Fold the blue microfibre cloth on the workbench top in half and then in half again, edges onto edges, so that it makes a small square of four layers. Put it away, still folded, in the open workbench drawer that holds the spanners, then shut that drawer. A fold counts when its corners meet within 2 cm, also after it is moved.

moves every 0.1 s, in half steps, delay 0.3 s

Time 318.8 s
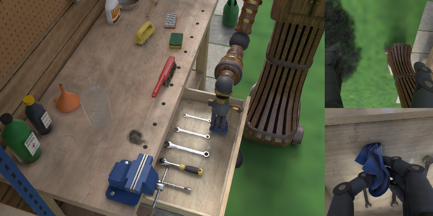C551 R550820480496599488469488406008t500489643i523511645m500515646r477509645e582773567 L716723461500600500405500532126t500576645i523426647m500426647r477426647e761623521

R506522523494500502500
R503512515496502501500
Rt500505499m500494498r500499500
hold
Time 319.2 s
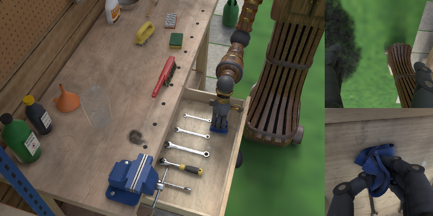C551 R552827485494598483469482407008t500489643i523511645m500515646r477509645e585776575 L716723461500600500405500532126t500576645i523426647m500426647r477426647e761623521

Ri500498499
R501504502m500493498r500498500
R501508502t500505498
R501512502
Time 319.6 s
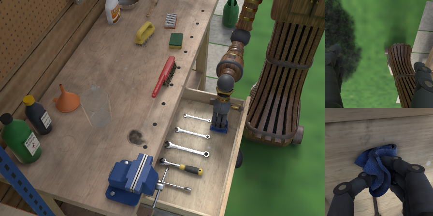C551 R552829487493598481468480407007t500490643i523511645m500515647r477509645e585777578 L716723461500600500405500532126t500576645i523426647m500426647r477426647e761623521

hold
Ri500498500
hold
hold
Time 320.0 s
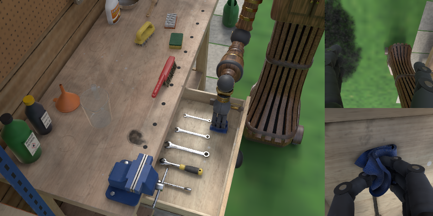C551 R552829487493598481468480407007t500490643i523510645m500515647r477509645e585777578 L716723461500600500405500532126t500576645i523426647m500426647r477426647e761623521

R501506504t500502499i500501500m500495498r500501500
R501504504t500491501i500510501m500505500r500510501
Rt500479502i500520501m500515500r500521501
R501504502t500475502i500521501m500518500r500521501
R501502502502500499500t500478501i500521501m500518500r500523501
R501502504t500488500i500516500m500514499r500518500
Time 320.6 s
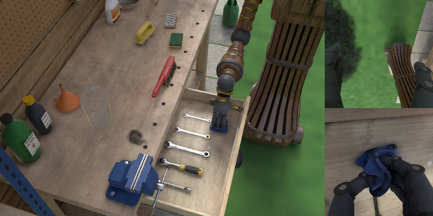C551 R553829487493598481468480407010t500489643i523512646m500516647r477511645e585777579 L716723461500600500405500532126t500576645i523426647m500426647r477426647e761623521

R501502504502500499500i500512499m500509499r500514500
R501500504r500509500
R502500506503500500500r500505500
R502500506i500501500m500499500r500501500
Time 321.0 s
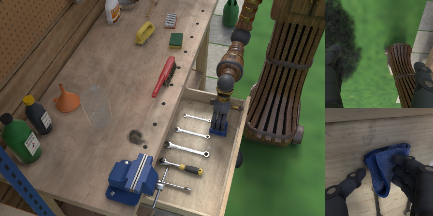C551 R553830488494598481468480407049t500467645i523532647m500533647r477531646e585778579 L716723461500600500405500532126t500576645i523426647m500426647r477426647e761623521

R504500505502500499500i500499500m500498500r500499500
R502500506i500497501m500496500r500497501
R502498506502500499500i500496501m500495500r500496501
R502498506i500495501m500495500r500495500
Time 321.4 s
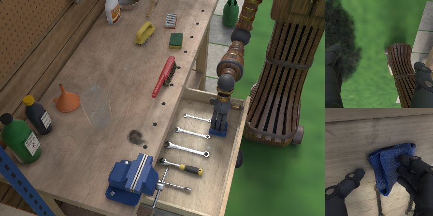C551 R553830489494598483468482407059t500464645i523541646m500541646r477542646e586778580 L716723461500600500405500532126t500576645i523426647m500426647r477426647e761623521

R502496506502500499500i500495500m500495500r500495500
R502492506i500495500r500495500
R501488504503500500500m500496500r500495500
R501486502i500498500m500499500r500498500
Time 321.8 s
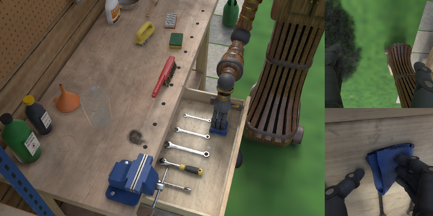C551 R554829490494598483468482407055t500464645i523538647m500537646r477539647e586778581 L716723461500600500405500532126t500576645i523426647m500426647r477426647e761623521

R500480500502498499500i500499500
R500478500i500501500
R498478497502500499500
R499480496
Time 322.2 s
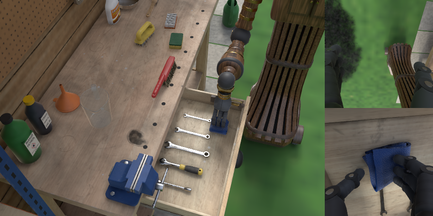C551 R554827491494599485468484407052t500464645i523534647m500533646r477534647e586778581 L716723461500600500405500532126t500576645i523426647m500426647r477426647e761623521

hold
hold
R500500500
hold
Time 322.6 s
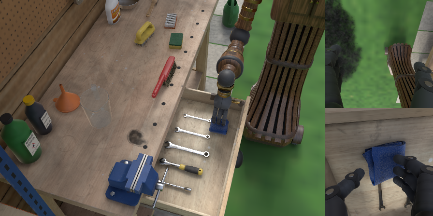C551 R554823491495599486469485406052t500464645i523534647m500534646r477534647e584777579 L716723461500600500405500532126t500576645i523426647m500426647r477426647e761623521

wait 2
Rt500480500i500490500m500518500r500518500
Rt500481500
Rt500482500m500517500r500518500
Rt500487500m500512500r500512500
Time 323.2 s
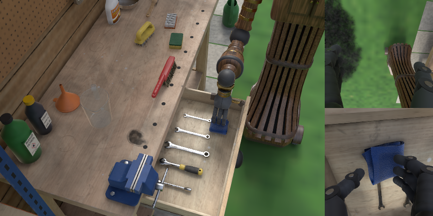C551 R554822491495599486468485406052t500464645i523534647m500534646r477534647e584777579 L716723461500600500405500532126t500576645i523426647m500426647r477426647e761623521

Rt500490500m500508500r500509500
Rt500491500m500507500r500508500
Rt500491500m500507500r500508500
Rt500492499m500506500r500507499
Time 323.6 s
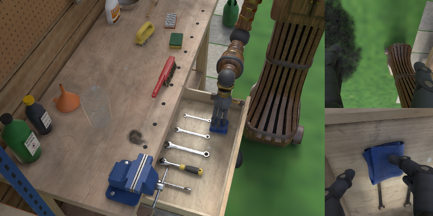C551 R554822491495599486468485406090t500445645i523525647m500553647r477553647e584777579 L716723461500600500405500532126t500576645i523426647m500426647r477426647e761623521

Rm500506500r500507499
Rm500506500r500506499
Rt500499500m500505500
Rm500504500
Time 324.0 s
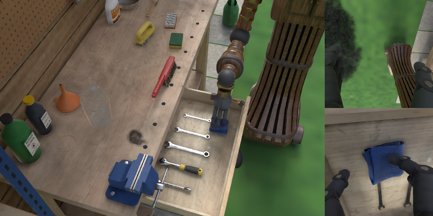C551 R554822491495599486468485406108t500435645i523525646m500561647r477563647e584777579 L716723461500600500405500532126t500576645i523426647m500426647r477426647e761623521

R499500498r500501500
R497502490504500499500t500501500
R495504479510500497500
R493506470512500496500t500501500
R492508469512500496500
